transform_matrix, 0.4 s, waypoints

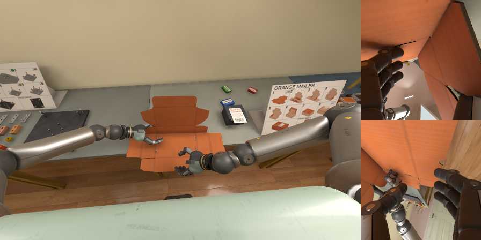R 330 -26 79, 31 60 -74, -94 7 -34, 44, tips 0 -32 145, 23 30 146, 0 30 147, -23 30 146. L 515 90 46, 17 -86 -48, 95 1 32, 60, tips 0 40 145, 23 -36 146, 0 -38 147, -23 -38 147. Base. Head -5 54. Camera 123 -6 713, 58 -5 -81, -8 -100 0
right matrix: 0.157 -0.937 0.312 0.330 -0.797 0.067 0.600 -0.026 -0.583 -0.343 -0.736 0.079; gripper: 0.044; thumb: 0.000 -0.032 0.145; index: 0.023 0.030 0.146; middle: 0.000 0.030 0.147; ring: -0.023 0.030 0.146
left matrix: 0.274 0.946 0.174 0.515 0.507 0.011 -0.862 0.090 -0.817 0.325 -0.477 0.046; gripper: 0.060; thumb: 0.000 0.040 0.145; index: 0.023 -0.036 0.146; middle: 0.000 -0.038 0.147; ring: -0.023 -0.038 0.147
base: 0.000 0.000 0.000
head: -0.080 0.948

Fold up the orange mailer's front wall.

right matrix: 0.278 -0.824 0.493 0.305 -0.825 0.057 0.562 -0.002 -0.491 -0.563 -0.664 0.069; gripper: 0.045; index: 0.023 0.030 0.147
left matrix: 0.279 0.942 0.184 0.513 0.516 0.015 -0.856 0.091 -0.810 0.334 -0.482 0.031; gripper: 0.057; thumb: 0.000 0.037 0.145; index: 0.023 -0.051 0.148; middle: 0.000 -0.037 0.147; ring: -0.023 -0.037 0.147
